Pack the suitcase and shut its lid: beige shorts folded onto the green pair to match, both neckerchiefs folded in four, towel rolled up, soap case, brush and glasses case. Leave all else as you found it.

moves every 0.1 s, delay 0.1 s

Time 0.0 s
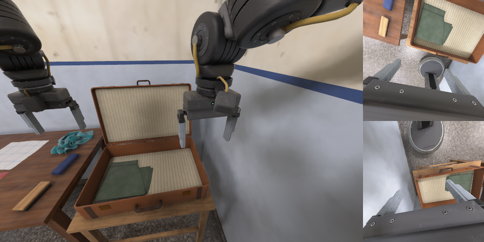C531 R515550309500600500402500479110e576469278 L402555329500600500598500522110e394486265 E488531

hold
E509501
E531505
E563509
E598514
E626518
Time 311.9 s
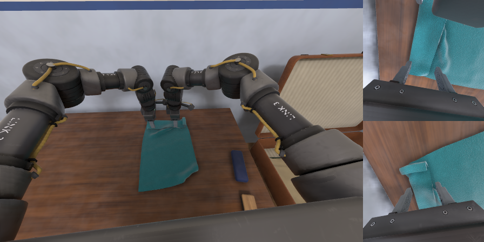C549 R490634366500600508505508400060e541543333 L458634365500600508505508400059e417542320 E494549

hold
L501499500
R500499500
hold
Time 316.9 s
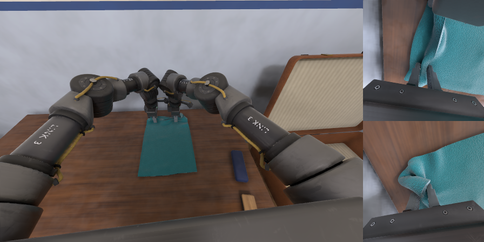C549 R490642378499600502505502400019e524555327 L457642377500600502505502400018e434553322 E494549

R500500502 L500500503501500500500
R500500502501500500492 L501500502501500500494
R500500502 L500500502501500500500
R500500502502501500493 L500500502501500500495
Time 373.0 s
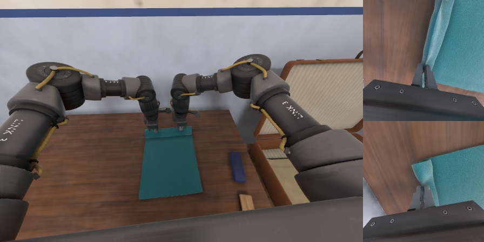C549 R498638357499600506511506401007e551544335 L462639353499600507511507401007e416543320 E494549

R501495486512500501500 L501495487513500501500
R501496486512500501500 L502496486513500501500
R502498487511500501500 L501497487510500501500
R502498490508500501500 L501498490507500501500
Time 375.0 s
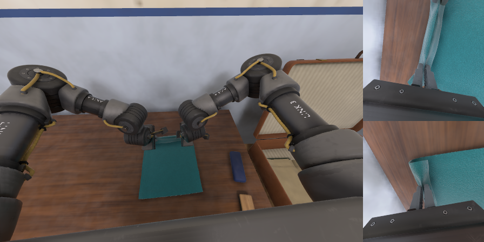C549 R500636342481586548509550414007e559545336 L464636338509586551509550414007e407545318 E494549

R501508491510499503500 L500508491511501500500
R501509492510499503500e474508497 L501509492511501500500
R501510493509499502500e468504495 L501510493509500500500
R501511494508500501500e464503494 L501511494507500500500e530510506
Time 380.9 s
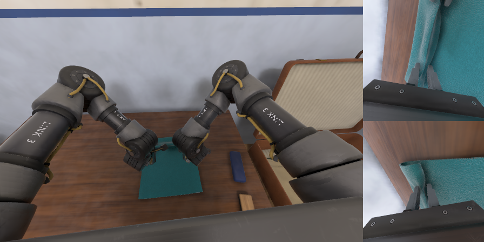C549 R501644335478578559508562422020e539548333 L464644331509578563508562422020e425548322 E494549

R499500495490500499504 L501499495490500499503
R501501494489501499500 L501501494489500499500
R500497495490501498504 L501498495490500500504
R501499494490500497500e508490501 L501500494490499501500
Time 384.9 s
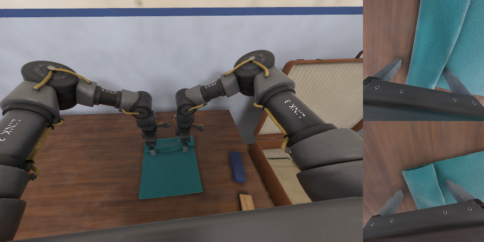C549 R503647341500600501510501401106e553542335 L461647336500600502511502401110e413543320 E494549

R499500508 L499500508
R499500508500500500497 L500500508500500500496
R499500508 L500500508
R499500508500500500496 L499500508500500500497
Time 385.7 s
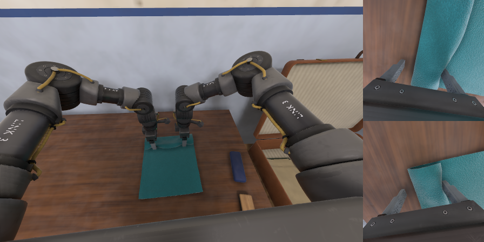C549 R502647347500600501511501401092e552543335 L461647343500600502511502401092e415544320 E494549

R500500507 L500500507
R500500505 L500500505
hold
R500500500500500500497 L500500501500500500497
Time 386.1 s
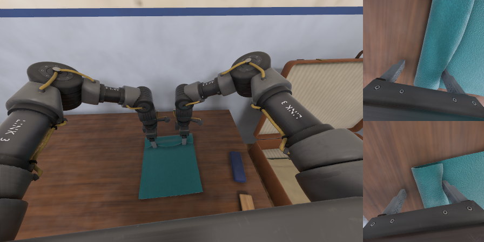C549 R502647350500600501511501401092e551543335 L461647345500600502511502401092e416544320 E494549

hold
R500500500500500500497
hold
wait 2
R500496499 L500496498
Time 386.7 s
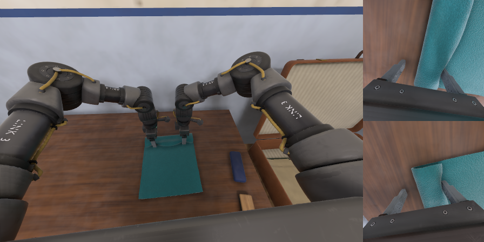C549 R502647350500600501511501401089e551543335 L461647345500600501511502401089e416544320 E494549

R500493497499500500497 L500493497499500500497
R500488496 L500488497498500500500
R500485497498500500488 L500485497497500500485
R500482499496500499500 L500482498496500499500
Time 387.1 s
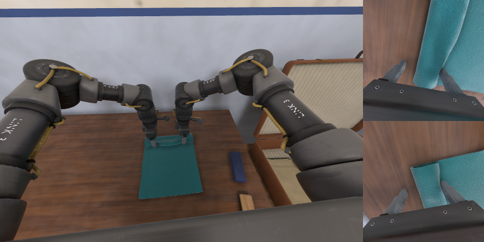C549 R502644349500600500511500401079e552542335 L461644344500600500511500401079e415542320 E494549

R501483500495500499478 L500483500496500499478
R500487503494500499500 L499487503494500499500
R500491505493500499478 L499492505493500500478
R499496507493500499500 L500496507493500500500
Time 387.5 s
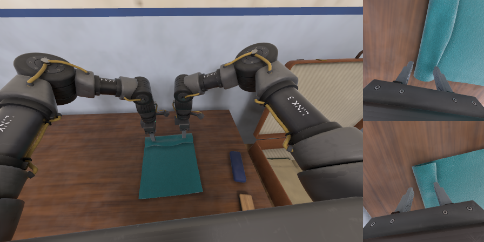C549 R502637349501600493511493401045e552538335 L461638345501600493511493401045e415539320 E494549

R499499508494500500500 L500499508494500500500
R499501505
L500500502
hold
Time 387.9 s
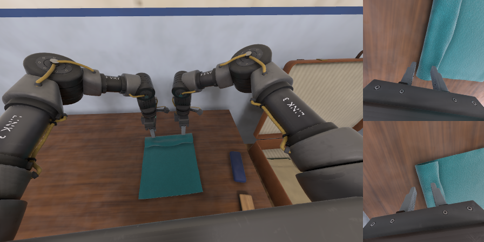C549 R501637352501599486511486402038e548539334 L460637347501599486511486402038e419539320 E494549

hold
L500500500
R500500499500500500508 L500500500500500500508
R499500495501500500500 L502500496501500499500
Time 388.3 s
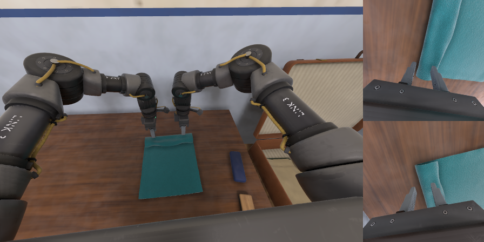C549 R501637352501599486511486402038e548539334 L460637347501599486511486402038e419539320 E494549

R498500490503500501517 L504500491503500499523
R496500485505500503500 L507500486505500498500e487495497
R495500483506500504516e512496501 L508501484507500498516
R494502486506500504500 L508502487507500498500
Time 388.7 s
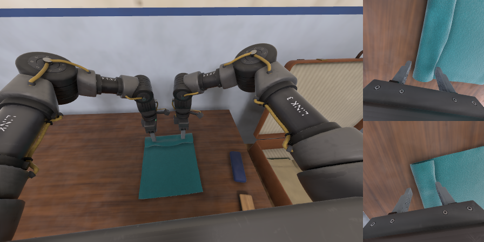C549 R500637347499600491511491401067e551538335 L462637343503600491510491401068e416538320 E494549

R494504491506501503520 L508503492507499498520
R494509495505501503500 L507509496506499497500
R494514498505500503510 L506514499505500498510
R496517500 L503517501
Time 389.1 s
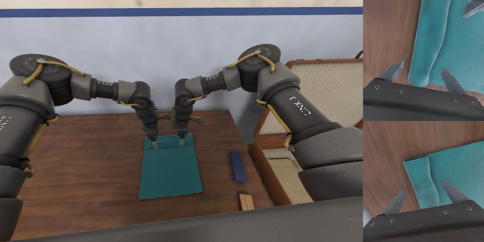C549 R498640344494600499510500401100e554538335 L465640340506600501511500401100e413539319 E494549

R498517502 L502517502
R500514503 L500514503
R500510503 L499510503
R500505503 L499505503
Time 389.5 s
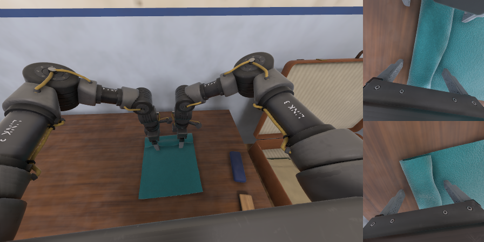C549 R497646345493600501511501401100e553544335 L466646341506600502511501401100e414544320 E494549

R500501503500500500497 L500502504501500499497
R499499505 L500500505
R499500507 L500499507
R499500508500500500496 L499499507500500500494
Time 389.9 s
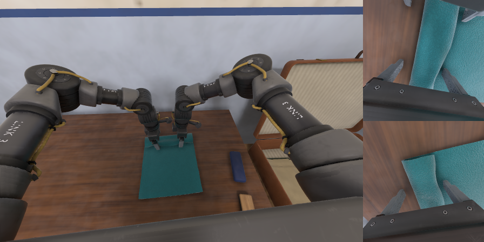C549 R497647347493600501511501401097e553545335 L466647343507600503511502401097e413546320 E494549

R500500507500500500492 L499500507500500500492
R499499508 L499500508
R499500507500500500497 L500500508500500500497
R499500508 L499500508
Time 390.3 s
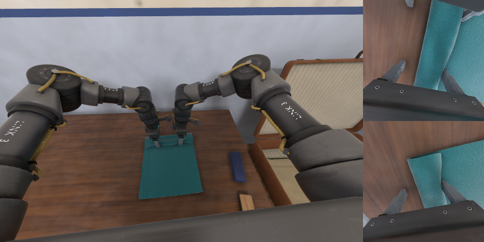C549 R496647350493600501511501401086e552545335 L465647346507600503511502401086e414546320 E494549

R500500508500500500496 L499500507500500500496
R500500508 L499500507
R499500507 L499500507
R499500506 L499500506
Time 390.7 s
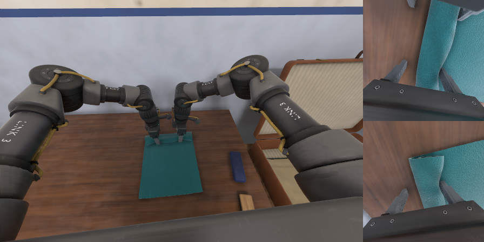C549 R496647353493600500511501401082e551545335 L465647349507600503511502401082e415546320 E494549

R499500504 L500500505
R500500502
R500500501501500500497 L500500501500500500497
R500499500501500500497
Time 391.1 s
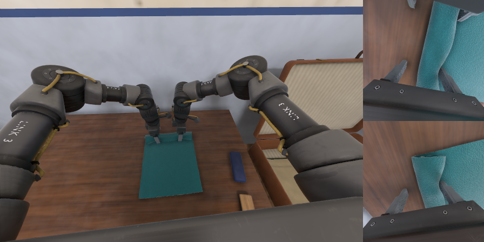C549 R496647354493600500511501401082e550546335 L465647351507600503511502401082e416546320 E494549

R500499500
hold
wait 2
R500497498499500500500 L500496498
R501493497498500500497 L500492497499500500497
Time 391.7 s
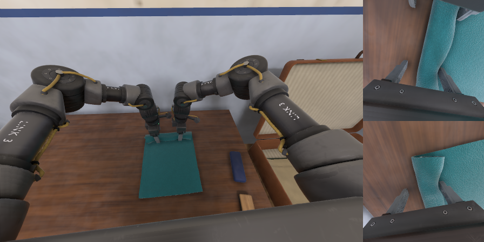C549 R496647354493600501511502401079e550546335 L465647351507600503511502401079e416546320 E494549

R501488496498500500500e503489500 L500488496498500500500
R502485496498500500489e501486499 L500485496497500500488
R503483497497500499500 L498483497496500501500
R504483499496500498483 L495483498495500502484
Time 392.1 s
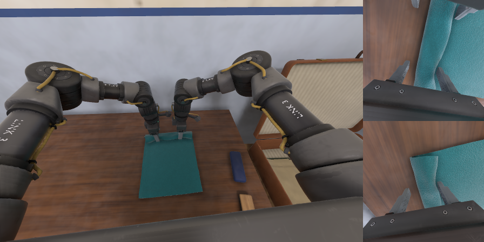C549 R496642353493600499511499401068e551542335 L465643350507600500511499401067e415543320 E494549

R507487501494500496500 L493487500494500503500
R509491503493500495484 L491491501493501503485
R509496505493500495500 L490496503493501503500
R507499505494499496500 L491499504494500503500
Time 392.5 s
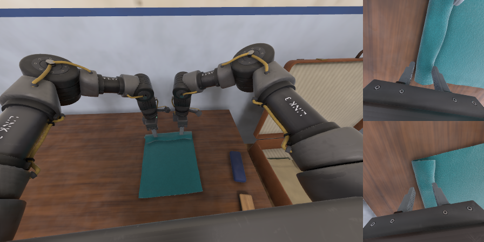C549 R499637353498600491511492401038e549538334 L462637349504600492510492401038e417539320 E494549

R505501503 L495500503496500502500
R502501501
hold
hold
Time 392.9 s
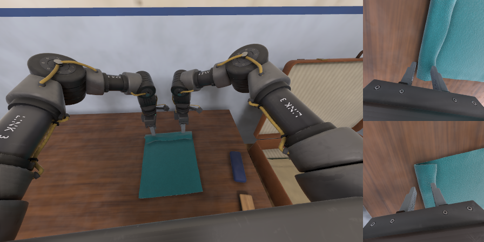C549 R501637355502599486511486402038e546538334 L460637350502599486510486402038e421539320 E494549

hold
R500503501498500500500 L500504500497500500500
R500507501495500499500 L500507501495500499500
R500511501492500499500 L500511501492500499500
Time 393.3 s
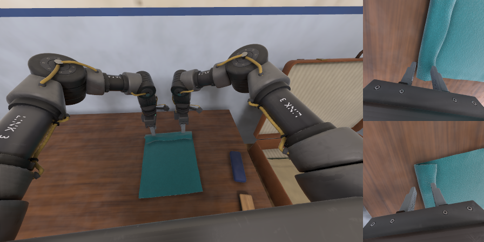C549 R501637355502599485511485402038e546539334 L460637351501599485510485402038e421540321 E494549

R500514500491500499500 L500514501491500499500
R500516500 L500517500
R500516500497500500500 L500517500498500500500
R500514499 L500513499e504507502
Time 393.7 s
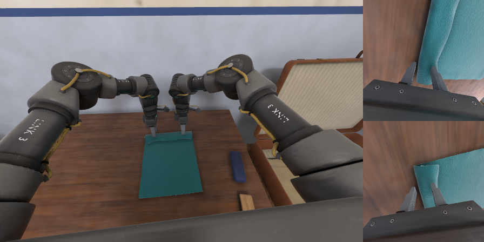C549 R501642355503597475511475404038e540545333 L460643351503597475510475404038e427546322 E494549

R500510499501500500493 L500509499500500500493e503504501
R500505498503500500500 L500505498503500500500e494498500
R500501497505500500487 L500502497506500501487e486497499
R500498497507500501500 L500499497507500501500
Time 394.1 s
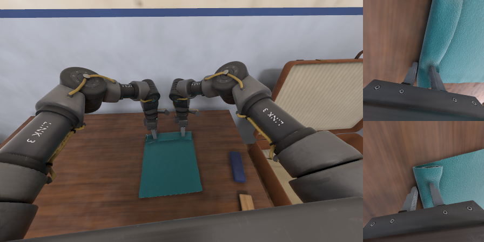C549 R501647355503597475511475404031e539549333 L460648350503597475510475404031e428548322 E494549

R500499497508500501495 L500499497507500501496
R500499498507500501500 L500499497507500500500
R500499498507500501497 L501500497507500500495
R500499497507500501500 L500500497507500501500
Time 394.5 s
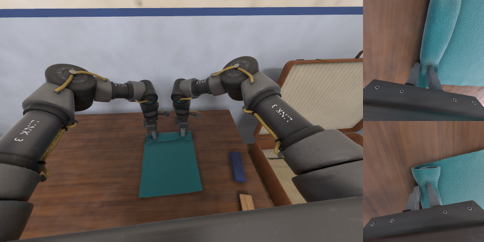C549 R501646354502599485511485402021e545546334 L460646349501599485510485402021e422546321 E494549

R500500497507501501495 L500500497507500501496
R501500498507501501500 L500500498507500501500
R501500498507500500494 L500500498507500500492
R500500498507500500500 L500500498507500500500
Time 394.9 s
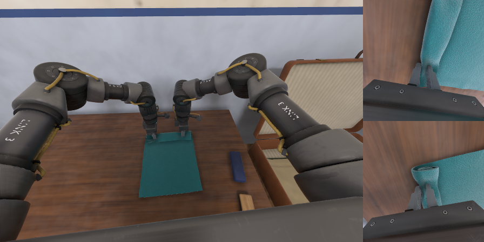C549 R501646353500600495510495401014e549544335 L460646349500600495510495401015e418544321 E494549

R500501498506500501495 L500501498507500500495
R500502499506500501500 L501502498507500501495
R501502500506500501500 L501501499507500501500
R501501501505500500500 L500501500505500500500
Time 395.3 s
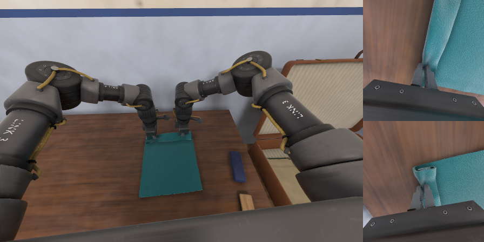C549 R501645352499600505511505401007e552543336 L460645348499600505510505401007e415543320 E494549

L500500501503500500500
R500500502501500500500 L500500502
R500500502501500500500 L500500502501500500500
R501500502
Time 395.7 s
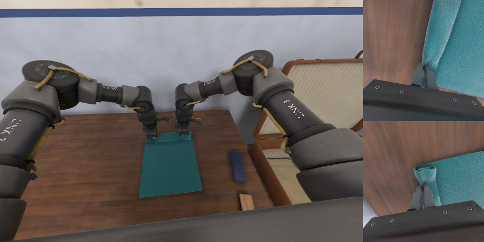C549 R501645352499600509511509401007e552542336 L461645348499600510511510401007e414543320 E494549

hold
hold
hold
R500499505501500500500 L499499505501500500500
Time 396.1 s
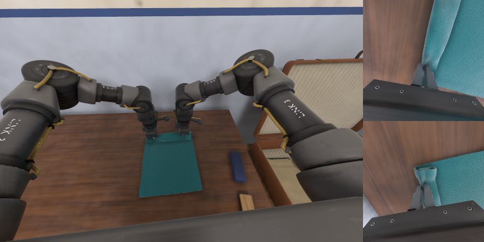C549 R501644352499599510511510401007e552542335 L460645348499599510511510401007e414543320 E494549

R499497510502500500500 L499496510502500500500
R498494514504500500500 L499493514504500501500
R498491514505500500500 L499491514505500501500
R499488510508500502500 L499488511508500500500e499490499
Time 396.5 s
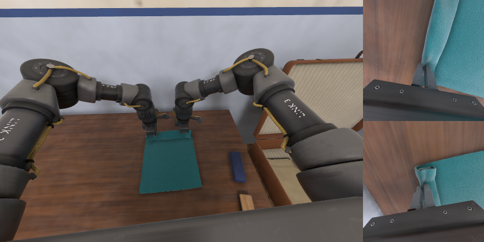C549 R501643356499599513511513401007e552541335 L460643351498599513511514401007e414542320 E494549

R500486506510500503500 L499486506511500499500e493486497
R501484501513499503500 L500484501514501499500e489487496
R500483498516499504500 L500483498516501499500
R500485496518499505500e506488499 L500485496518501499500
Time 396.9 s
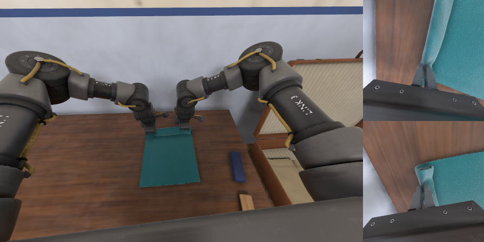C549 R501637358495596528511528405007e554537335 L460637354499596529510529405007e412537319 E494549

R500489494518499505500e501492499 L500490494518501499500
R501494492517499504500e494497499 L501493492517501500500
R501496490516499503500e487501499 L501496490516501500500
R502497488516499502500e480503498 L501497488516501500500
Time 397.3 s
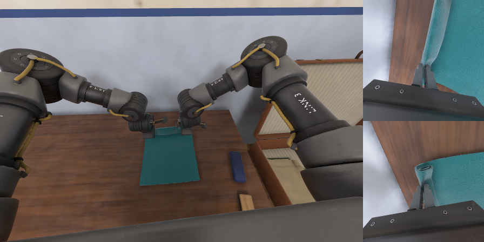C549 R501633355488586550509551415006e555534335 L460633351501586551509551415006e410536318 E494549

R502497486515499503500e473504497 L501497486516501500500
R502498487513500502500e471506496 L500498487513501501500
R501498490510500502500e474506496 L501498490510501501500
R500500494e482505497 L501500495506500500500
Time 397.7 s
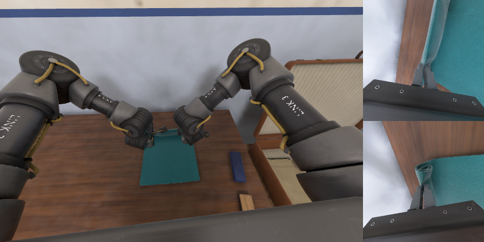C549 R501632350485574565508567426006e546535334 L460632346501574567508567426006e417538320 E494549

R500500498502500500500e491500498
L500500500
hold
hold
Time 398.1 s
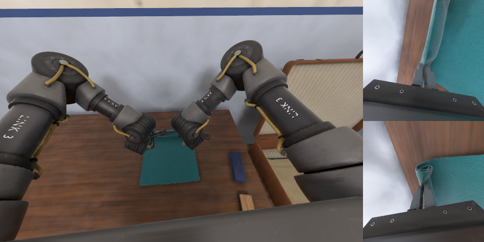C549 R501632349484572568508569428006e542536333 L461632345502572570508569428006e421539321 E494549

hold
R500503500501500500500 L500503500
R500506499 L500506499501500501500
R501510497502500500500 L499510497502500501500
R501511496 L500511496503500500500
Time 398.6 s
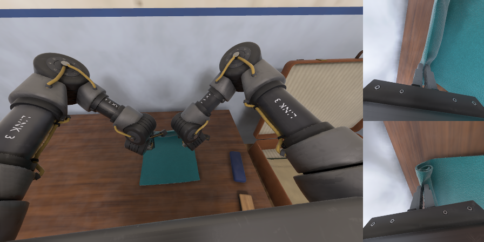C549 R501633349484572568508569428006e541537333 L461633345501572570508570429006e422540321 E494549

R501511494502500500500 L500511494
R501508493502500500500 L501509492502500500500
R501506490 L501506490e520504502
R502505488500500500500 L501505488500500500500e524500501
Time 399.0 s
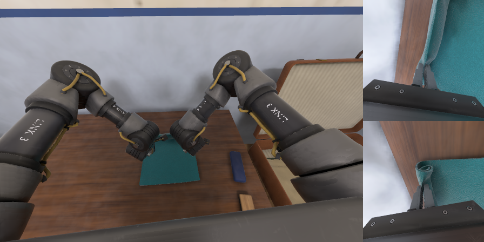C549 R502637347484570569508571430006e537542332 L461637342501570572508571430006e427545322 E494549

R501505487 L501505488499500500500e524496499
R502508487499500500500 L501507487e525502500
R501506489499500500500 L501506489499500500500e521503500
R501509489498500500500 L501509489498499500500
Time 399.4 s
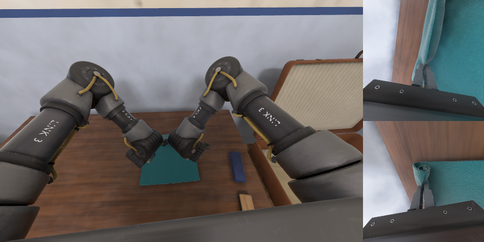C549 R502640342483570569508571430006e532545331 L461640338502570571507571430006e436545322 E494549

R501508494 L500508494
R500504501 L500504501500500501500
R499503507501501500500 L499503507
R499502511 L498502512501500500500
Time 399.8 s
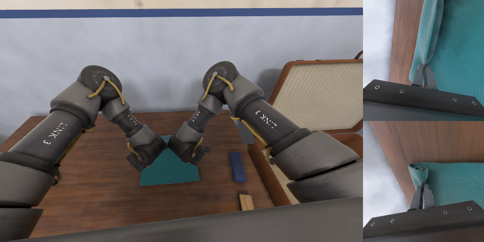C549 R502643340483572568508569428006e531548330 L462643335501571570508570429006e439548322 E494549

R499501514501500500500 L498501513e475502499
R499500513 L499500513501500500500e476505500
R499500508 L499500508
hold
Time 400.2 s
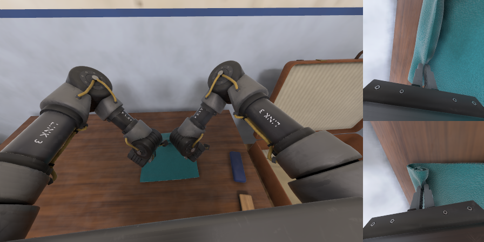C549 R502643344484571569508570429006e536548332 L461643340501571571507570429006e431548322 E494549

hold
hold
R501501499497500499506 L500501498496500499506
R501502497492500499513 L500502497492500499513e472498498
